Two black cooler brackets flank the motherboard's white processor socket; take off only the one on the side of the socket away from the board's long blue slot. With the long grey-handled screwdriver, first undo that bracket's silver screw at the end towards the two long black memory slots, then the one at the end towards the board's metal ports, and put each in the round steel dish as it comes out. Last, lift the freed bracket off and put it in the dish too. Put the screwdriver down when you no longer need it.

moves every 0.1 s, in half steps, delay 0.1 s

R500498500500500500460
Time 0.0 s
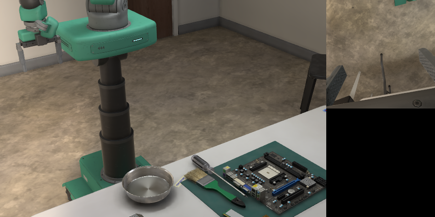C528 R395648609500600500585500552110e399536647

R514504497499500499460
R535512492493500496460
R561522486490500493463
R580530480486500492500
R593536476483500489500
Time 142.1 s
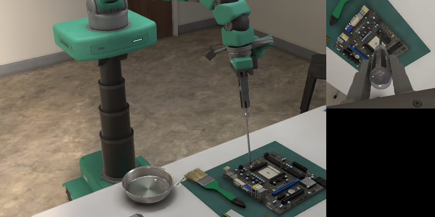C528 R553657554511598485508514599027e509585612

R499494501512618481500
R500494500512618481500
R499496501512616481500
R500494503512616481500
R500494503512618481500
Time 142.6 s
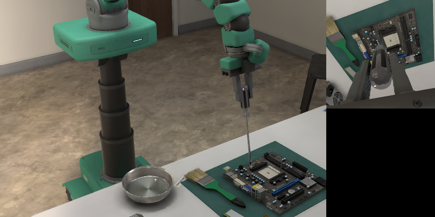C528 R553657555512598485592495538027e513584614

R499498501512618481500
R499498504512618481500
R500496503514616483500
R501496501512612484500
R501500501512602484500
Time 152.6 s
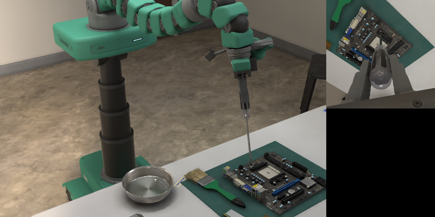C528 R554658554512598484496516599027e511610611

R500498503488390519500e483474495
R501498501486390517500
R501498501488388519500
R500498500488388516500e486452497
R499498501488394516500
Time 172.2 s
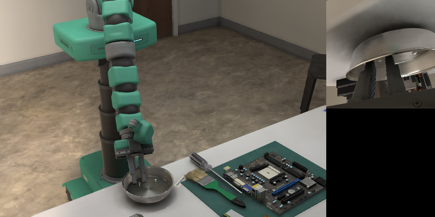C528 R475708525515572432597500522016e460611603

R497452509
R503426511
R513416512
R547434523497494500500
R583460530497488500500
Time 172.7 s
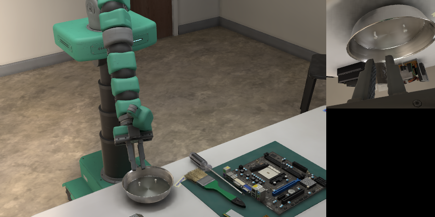C528 R476696528516572432597500523016e457601608

R602484532499486501500
R608492532497486500500
R610496533497486500500
R608498532499486499500
R608500529497486497500
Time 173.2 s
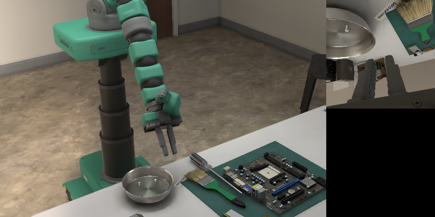C528 R502691536524571434594500534016e472599618

R608506529497488497500
R608512532497486500500
R607514531497486500500
R607516528497486497500
R607518528497486497500
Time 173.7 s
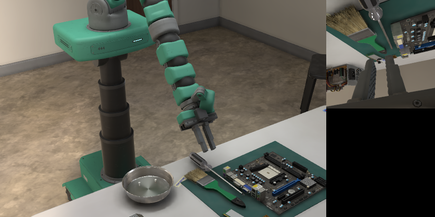C528 R531694544533569435589500546016e491602621

R599522527499486499500
R597520527499488499500
R581516520499490496500
R565512516497492497500
R540514508499494499500
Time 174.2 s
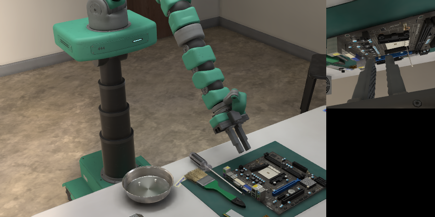C528 R557700550540568438583500555016e510609624

R526514502
R510516496
R507516496
R500510497
hold
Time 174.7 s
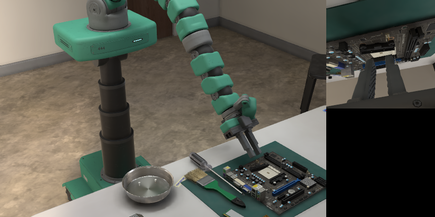C528 R564705550542567439582500557016e515615624

R497496500
hold
hold
hold
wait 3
R501502496500508500500
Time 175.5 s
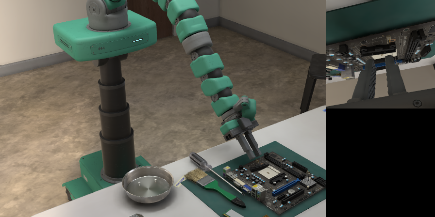C528 R564705550542567439582500557016e515615623

R503508494500516500500
R506510494500522500500
R503510494500526500500
R506506494497522500500
R504506496497514500500
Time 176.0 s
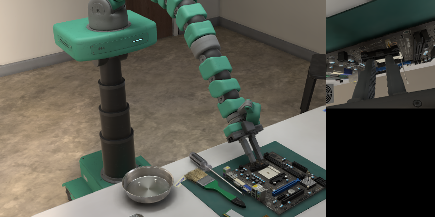C528 R565709548532568434590499543016e522623631

R503506497499508501500
R503506494
hold
hold
hold
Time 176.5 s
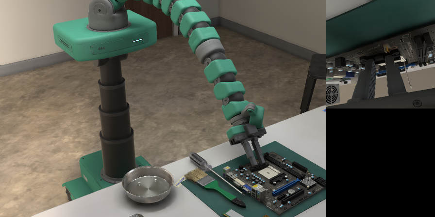C528 R566711547528567432592500539016e526631636

R499498501500500500497
hold
hold
R500496500499500499497
R500496500499500499497
R499496501500500500500
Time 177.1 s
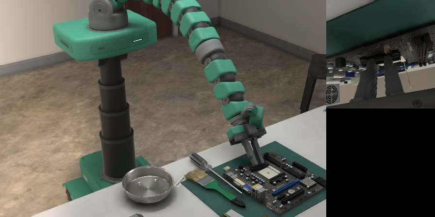C528 R566711547529567431592500539012e526631636

R499496501500500500497
hold
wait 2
R500496500
R500494500
R500490500
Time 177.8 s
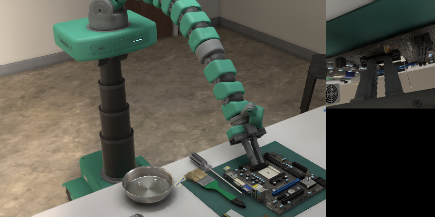C528 R566711547529567431592500539011e526631636

R500488500
R499486501
hold
hold
hold
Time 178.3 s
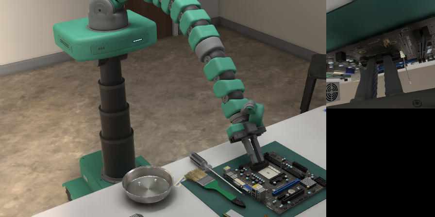C528 R565709547529567431592500539011e526629636

R500496500
R500492500
R500472500
R494448500
R470432493500502500500
R440434487500504500500
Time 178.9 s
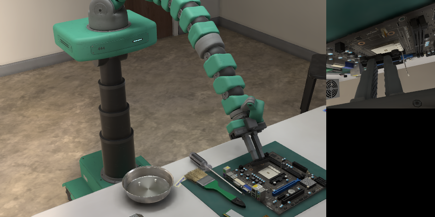C528 R565703547529567431592500539011e525625637

R415452479501506501500
R401470476500506500500
R391484472500506500500
R389484474501506501500
R392486471500508503500
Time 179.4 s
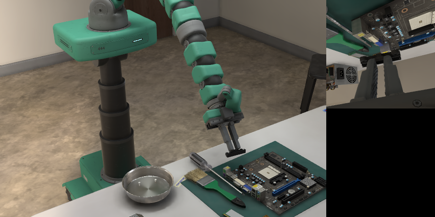C528 R544693542526567430594499535011e509611631

R393490469500508500500
R393496467500506500500
R390500464500506500500
R396504464500506500500
R397508462500508500500
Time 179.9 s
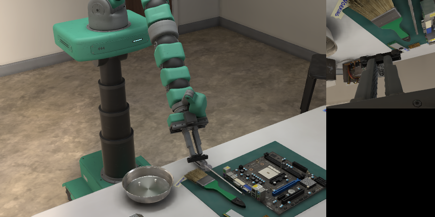C528 R515692533521567429596500529011e488605621

R399510458500506500500
R402514461501506499500
R413522466
R433524474500502500500
R453526482500502500500
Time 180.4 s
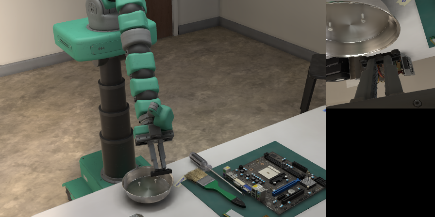C528 R489696522517567428597500523011e470605608

R476524493
R490514499
hold
hold
hold
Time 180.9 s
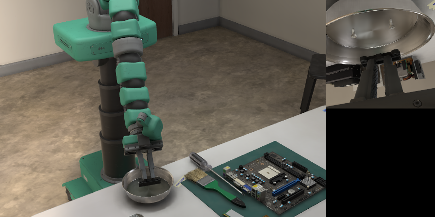C528 R483701520517567428597500522011e465609603

R499514501
R499528501
R499530501
R501520501
R500512500
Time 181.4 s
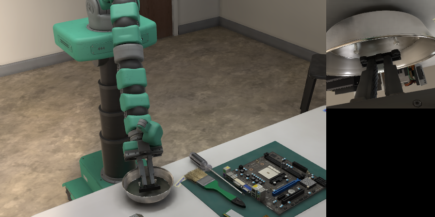C528 R482707520516567428597500522011e466613603

R500508500499500499504
R500502500
R499500501500500500500
hold
hold
R500496500
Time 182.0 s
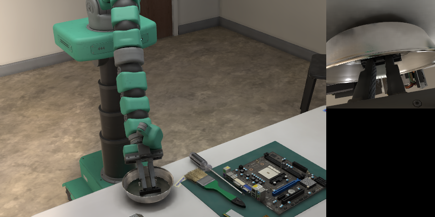C528 R482709520517567428597500522015e466616602

hold
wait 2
R499476504e500486511
R496454510
R496430513
R495422514501500501540
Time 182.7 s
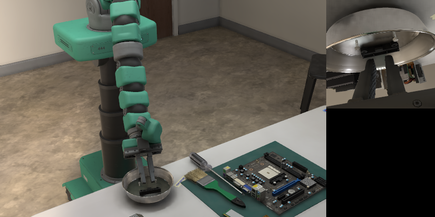C528 R482703521517567428597500522015e466612604

R496442518501500501540
R496468518503502500540
R496482518504502501540
R496480518503500503516
R496478518
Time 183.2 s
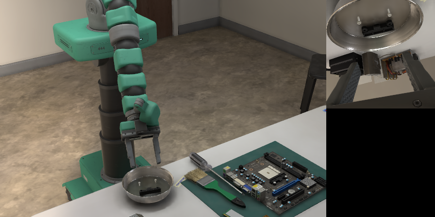C528 R481692525516568429598500522070e462602610

R495480517501500501500
R492482517e488488516
R492482517504502501500e489486517
R497482517503500500500e488486513
R500482517e485488510
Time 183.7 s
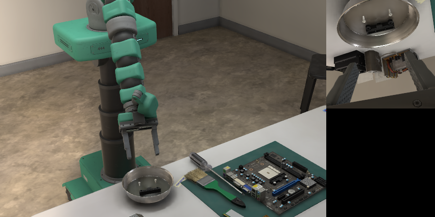C528 R480687530516570430598500522070e459598616

R495486517503500500500e482484505
R495492520504500501500e477482500
R493492519504500501500e479482499
R499488518
R496486516503500500500
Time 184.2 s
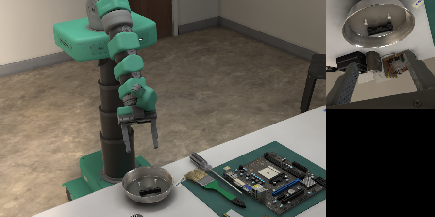C528 R479685534516571432598500522070e454594617

R495490517
R495492517504500501500
R496488516
R495488517503500500500
R496480530506500500500
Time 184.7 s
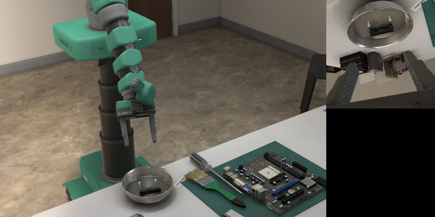C528 R478682539515573433598500522070e449589617

R489470545507500501500
R487468551507500501500
R489476543507500501500
R493486524
hold
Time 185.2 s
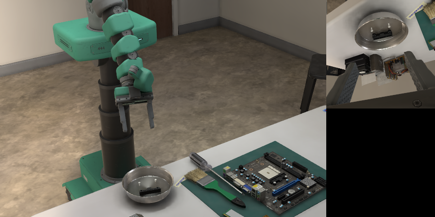C528 R476676549514576437598500522070e443579619

hold
hold
hold
R499496501
hold
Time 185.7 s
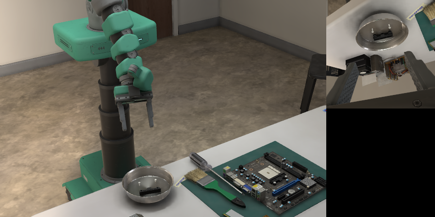C528 R476676550514577437598500522070e442578619

hold
hold
hold
hold
hold
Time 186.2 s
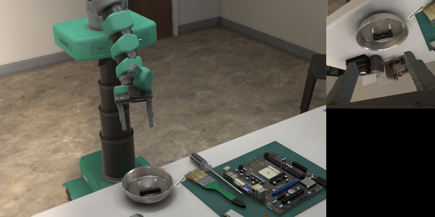C528 R476676550514577437598500522070e442578619

done
